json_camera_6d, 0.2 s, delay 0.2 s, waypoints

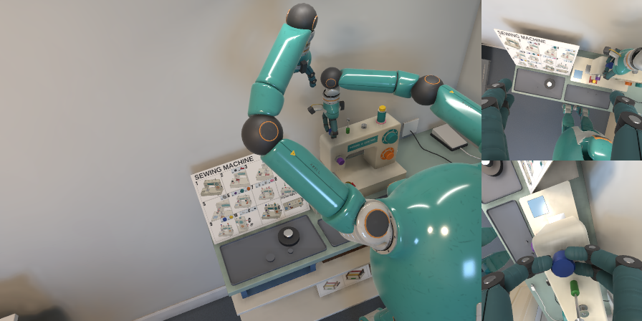R 346 -105 1311, 17 74 65, -4 -65 76, 18, tips 0 -19 129, 12 12 130, -12 21 131. L 150 -204 1011, 2 57 82, 89 -39 24, 126, tips 0 75 145, 12 -74 147, -12 -74 147. Base. Camera 1136, -17 -74 -65
{"right": {"position": [0.346, -0.105, 1.311], "rotation": [-0.985, 0.153, 0.078, -0.042, -0.653, 0.756], "gripper": 0.018, "thumb": [0.000, -0.019, 0.129], "index": [0.012, 0.012, 0.130], "middle": [-0.012, 0.021, 0.131]}, "left": {"position": [0.150, -0.204, 1.011], "rotation": [-0.456, -0.729, 0.511, 0.890, -0.386, 0.243], "gripper": 0.126, "thumb": [0.000, 0.075, 0.145], "index": [0.012, -0.074, 0.147], "middle": [-0.012, -0.074, 0.147]}, "base": [0.000, 0.000, 0.000]}

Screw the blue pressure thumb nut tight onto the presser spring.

{"right": {"position": [0.347, -0.105, 1.311], "rotation": [-0.984, 0.170, 0.059, -0.066, -0.651, 0.757], "gripper": 0.004, "thumb": [0.000, 0.001, 0.115], "index": [0.012, 0.001, 0.124], "middle": [-0.012, -0.004, 0.116]}, "left": {"position": [0.151, -0.204, 1.011], "rotation": [-0.456, -0.729, 0.511, 0.890, -0.385, 0.244], "gripper": 0.126, "thumb": [0.000, 0.075, 0.145], "index": [0.012, -0.074, 0.147], "middle": [-0.012, -0.074, 0.147]}, "base": [0.000, 0.000, 0.000]}
